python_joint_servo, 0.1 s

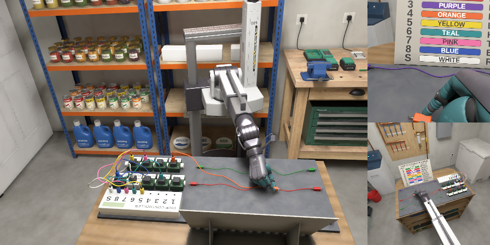R joints 3 92 139 13 -44 33, 825 32 36, 27 51 -82, 88 -47 -1, 0, tips 16 39 122, 17 62 122, 7 32 72, -8 28 64, -17 31 56. Torso joints 555. Base. Camera 1678 -334 925, -84 4 -54, 9 99 -7
arm.servo_j([0.045, 1.599, 0.139, 0.222, -0.770, 0.570])
arm.gripper.move(0.000)
arm.move_thumb(0.016, 0.039, 0.122)
arm.move_index(0.017, 0.062, 0.122)
arm.move_middle(0.007, 0.032, 0.072)
arm.move_ring(-0.008, 0.028, 0.064)
arm.move_little(-0.017, 0.031, 0.056)
torso.move(0.555)
base.move(0.000, 0.000, 0.000)

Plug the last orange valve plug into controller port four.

arm.servo_j([0.054, 1.675, 0.137, 0.179, -0.860, 0.579])
arm.move_thumb(0.017, 0.055, 0.115)
arm.move_index(0.019, 0.045, 0.117)
arm.move_middle(0.007, 0.032, 0.070)
arm.move_ring(-0.008, 0.028, 0.063)
arm.move_little(-0.017, 0.031, 0.057)
